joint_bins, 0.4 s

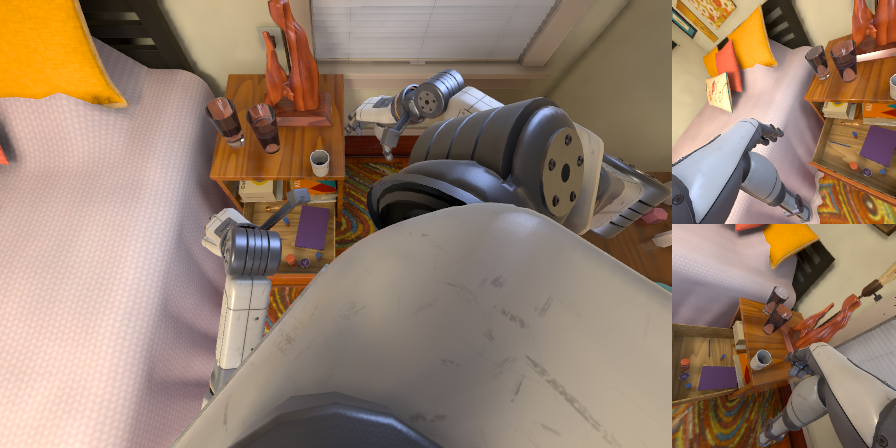R joints -49 41 37 115 60 -48 -11, 280 -408 652, 0 0 -100, 100 0 0, 91, tips 15 -12 123, 19 105 124, 4 82 122, -13 89 122, -28 97 106. L joints 6 -1 -59 113 -27 -95 52, 318 -64 659, 0 0 -100, -100 0 0, 96, tips 15 12 123, 21 -106 124, 4 -106 125, -13 -107 122, -28 -104 102. Torso joints 690. Head -50 69. Camera 76 -43 1188, 23 -28 -93, -77 -64 0

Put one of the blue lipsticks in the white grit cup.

128 128 128 128 128 128 128 190 128 128 128 127 128 128 130 114 102 130 108 92 132 94 91 128 128 128 128 128 128 128 255 128 128 128 128 128 128 128 128 128 128 128 128 128 128 128 128 128 128
